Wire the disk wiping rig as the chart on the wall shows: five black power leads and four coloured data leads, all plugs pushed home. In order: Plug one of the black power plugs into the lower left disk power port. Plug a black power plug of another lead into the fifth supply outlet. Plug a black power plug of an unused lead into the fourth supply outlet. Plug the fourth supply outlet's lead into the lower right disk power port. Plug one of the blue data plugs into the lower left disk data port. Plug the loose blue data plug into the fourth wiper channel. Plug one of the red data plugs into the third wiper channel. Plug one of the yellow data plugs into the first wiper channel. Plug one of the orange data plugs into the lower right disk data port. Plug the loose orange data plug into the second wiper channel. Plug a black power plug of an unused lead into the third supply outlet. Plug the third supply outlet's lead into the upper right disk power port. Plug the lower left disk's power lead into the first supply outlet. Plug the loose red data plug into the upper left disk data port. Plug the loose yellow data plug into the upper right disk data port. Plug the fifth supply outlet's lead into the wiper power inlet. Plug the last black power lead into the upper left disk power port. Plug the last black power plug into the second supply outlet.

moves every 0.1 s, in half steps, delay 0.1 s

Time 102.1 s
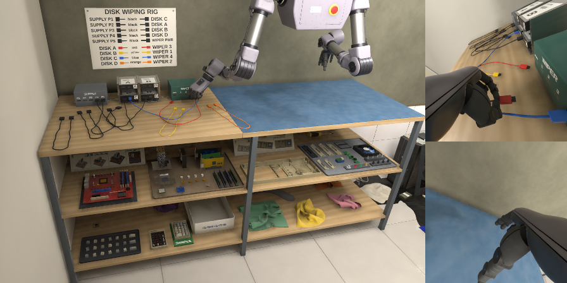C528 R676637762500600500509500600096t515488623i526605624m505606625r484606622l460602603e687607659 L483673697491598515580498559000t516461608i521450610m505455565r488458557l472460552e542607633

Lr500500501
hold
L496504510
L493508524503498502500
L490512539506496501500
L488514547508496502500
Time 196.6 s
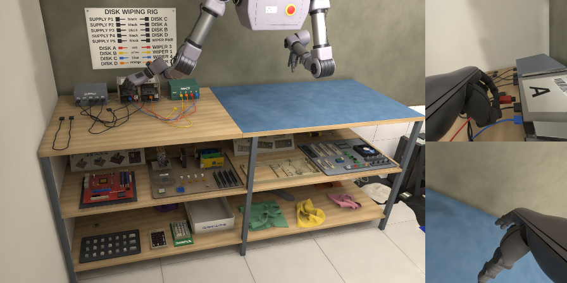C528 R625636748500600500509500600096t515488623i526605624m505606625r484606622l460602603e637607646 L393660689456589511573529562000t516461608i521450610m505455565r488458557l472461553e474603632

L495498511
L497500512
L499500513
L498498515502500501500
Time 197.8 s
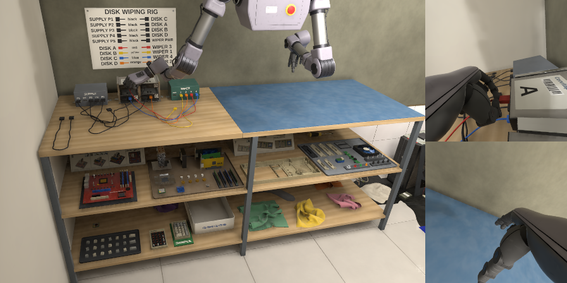C528 R625637748500600500509500600096t515488623i526605624m505606625r484606622l460602603e637607646 L392660693455589510573530562000t515460608i521449610m505455563r488457556l472460551e475605638

hold
L496496518
L497494524
L496494526
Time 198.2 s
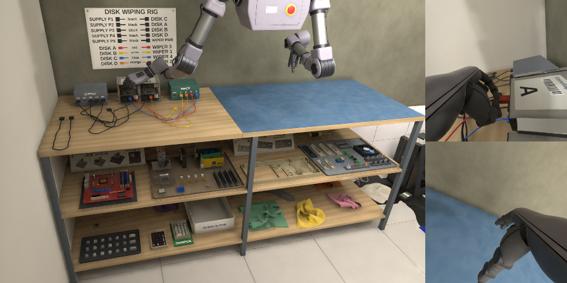C528 R625637748500600500509500600096t515488623i526605624m505606625r484606622l460602603e637607646 L392660693455589510572530562000t515460608i521449610m505455563r488457555l472460551e475605638

L495494523
L496496514
L495498504
L498498496
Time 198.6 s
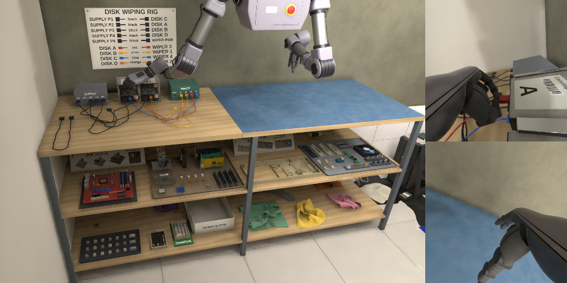C528 R626637748500600500509500600096t515488623i526605624m505606625r484606622l460602603e637607646 L392660693455589510573530562000t515459608i521449610m505455563r488457555l472460551e475605638

L500500493
L500500493
Lt501495497i499507495
Li500506496
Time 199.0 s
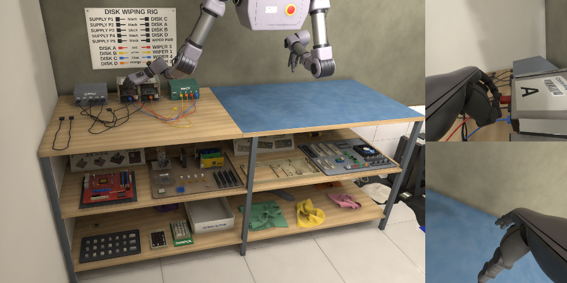C528 R625636749500600500509500600096t515488623i526605624m505606625r484606622l460602603e637607646 L392660692455588511573529562000t515461608i521450610m505455563r488457555l472460551e475604636

Lt501494497i499507495
L500502496
Lt501496498i500504497m500500502r500501502l500500501
Lt500502499i500496498m500501507r500501505l500501504
Lt500506500i501490499m500501507r500504507l501502508
Lt500507500i501490500m500500506r500502507
Lt500506500m500500506r500501506
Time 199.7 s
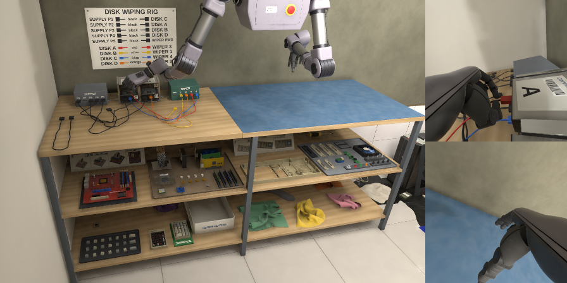C528 R625636748500600500509500600096t515488623i526605624m505606625r484606622l460602603e637607646 L392660692455589511573530562000t515464608i522444609m505456569r489460561l473462557e475604636

Lt500503500
Ll500500501
L500498500t500499500
L502484497t500499500
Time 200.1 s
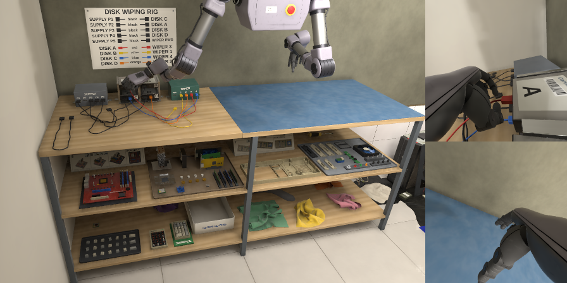C528 R625637748500600500509500600096t515488623i526605624m505606625r484606622l460602603e637607646 L392660692455589511573530562006t515469608i522439610m505456574r489460566l473462559e475604636

L504470493
L520472487500500493500
L538482481502502482500
L555490475502502473500
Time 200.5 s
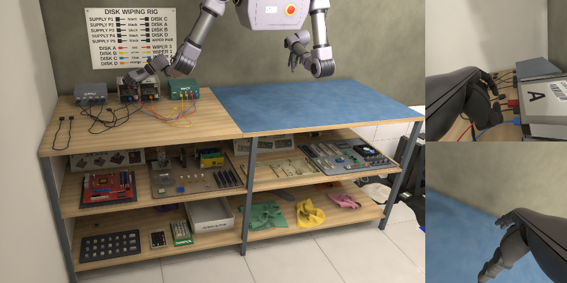C528 R625636748500600500509500600096t515488623i526605624m505606625r484606622l460602603e637607646 L395655690458590511574527562005t515468608i522439610m505456575r489460566l473462560e473603631

L565496472503502469500
L567500471501502468500
L567500471501502468500
L551500478501502475500
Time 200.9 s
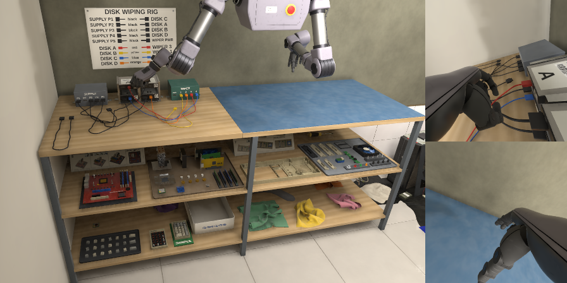C528 R625637748500600500509500600096t515488623i526605624m505606625r484606622l460602603e637607646 L410654683479597514579508561005t515468608i522439610m505456575r489460566l473462560e472599619

L538500484500502481500
L522500490500500488500
hold
hold
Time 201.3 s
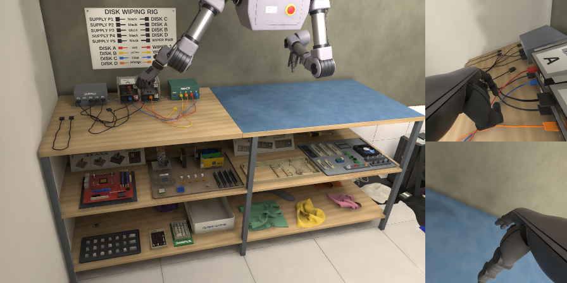C528 R625637748500600500509500600096t515488623i526605624m505606625r484606622l460602603e637607646 L417654680490598514580499560005t515468608i522439610m505456575r489460566l473462560e470595612

hold
hold
L521512497500510500500
L543526491500520500500
L566540484501526498500
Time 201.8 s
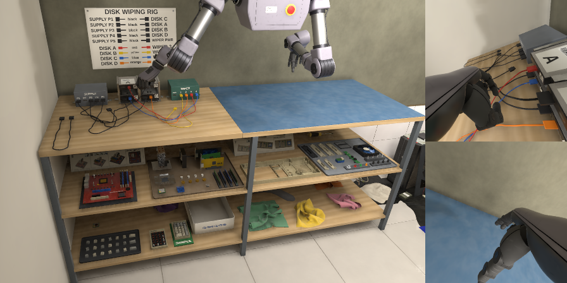C528 R625637748500600500509500600096t515488623i526605624m505606625r484606622l460602603e637607646 L419655680491598515581499558005t515468608i522439610m505456575r489460566l473462560e471595611

L578546485500532500500
L583550483500536500500
L586552483502538501500
L584550482502536501500
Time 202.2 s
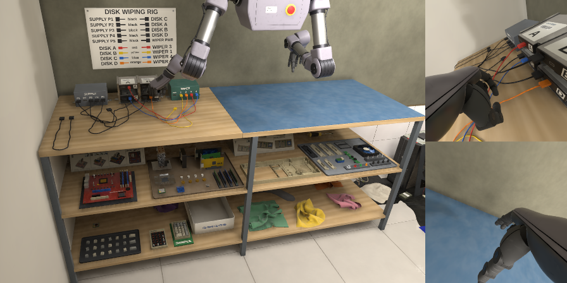C528 R625636748500600500509500600096t515488623i526605624m505606625r484606622l460602603e637607646 L435665677495599516593499538005t515468608i522439610m505456575r489460566l473462560e488599604

L582548482501534498500
L564538488501528498500
L541526490500520500500
L522514495
